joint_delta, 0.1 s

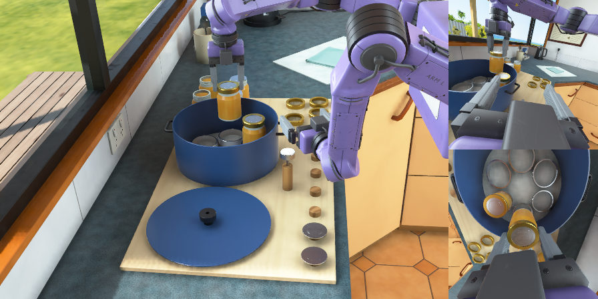R joints 102 35 81 72 -44 -111 -22, 606 -211 197, 0 0 -100, 100 8 0, 62. L joints 128 11 18 129 -92 83 -31, 409 -22 186, 32 -95 0, -95 -32 0, 94. Torso joints 830. Base. Camera 481 1163 817, 9 -85 -51, -100 -7 -6

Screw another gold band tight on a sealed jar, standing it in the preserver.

R444509506515436555480489 L498501500501499501496500 T501 B500500500
